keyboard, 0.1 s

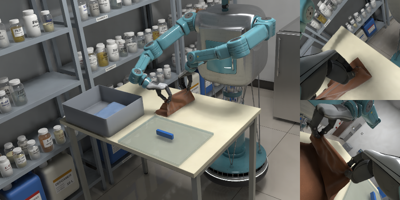R -4 864 1733, 33 93 -17, 87 -36 -34, 0, tips 18 45 121, 26 56 125, 5 52 123. L 119 868 1866, 10 99 -13, 76 -16 -63, 0, tips 15 -42 122, 16 -57 125, 4 -55 124. Base. Camera 953, -5 44 90, 99 12 0

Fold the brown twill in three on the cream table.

R> a1 w1 q1 l1 L> a1 w1
